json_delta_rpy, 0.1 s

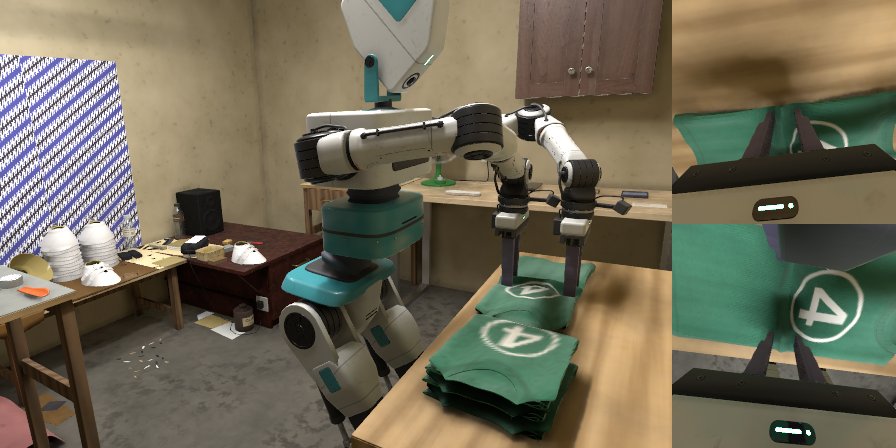R 356 97 796, 0 0 -100, 0 -100 0, 38. L 491 97 796, 1 0 -100, 1 -100 0, 37. Base. Camera 607 -1006 1212, -55 80 -24, 83 56 -4

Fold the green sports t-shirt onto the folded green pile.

{"right": {"position": {"x": 0.1, "y": 0.4, "z": 0.0}, "rotation": {"roll": 0.2, "pitch": 0.2, "yaw": 0.2}, "grip": 0.27}, "left": {"position": {"x": -0.4, "y": 0.1, "z": 0.0}, "rotation": {"roll": 0.2, "pitch": 0.1, "yaw": 0.0}, "grip": 0.28}}
